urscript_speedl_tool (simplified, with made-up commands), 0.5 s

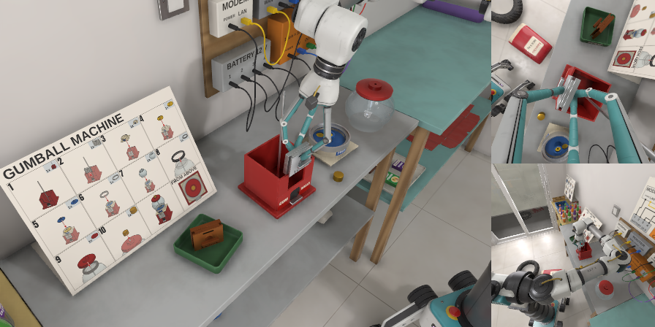R 121 629 737, -22 97 -4, -60 -10 79, 11, tips 0 -26 199, 7 2 198, -2 2 199. Base. Camera 802, 0 68 74, 100 0 0

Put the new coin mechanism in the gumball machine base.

speedl(in_tool([-0.007, -0.002, 0.034, 0.00, 0.00, 0.00]), a=5)
rq_move(240)
set_thumb([0.000, 0.000, 0.000])
set_index([0.000, 0.000, 0.000])
set_middle([0.000, 0.000, 0.000])
set_base([0.000, 0.000, 0.000])
